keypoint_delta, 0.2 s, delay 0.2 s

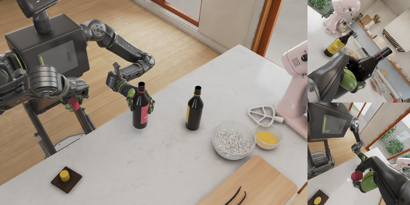R -252 706 683, 0 100 1, 36 -1 93, 23, tips 15 27 124, 23 66 126, 6 64 124, -11 43 56, -22 42 51. L -48 876 829, 8 1 -100, -100 0 -8, 52, tips 14 -17 124, 20 -84 125, 3 -84 125, -13 -84 121, -29 -86 109. Camera 1044, 1 71 70, 100 -1 0

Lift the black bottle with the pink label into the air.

R501504500504500514494500486t503530489i498481493m500489495r500500500l501499501 L446500438464499514434499488t506447476i500530494m501522495r501508499l500501500
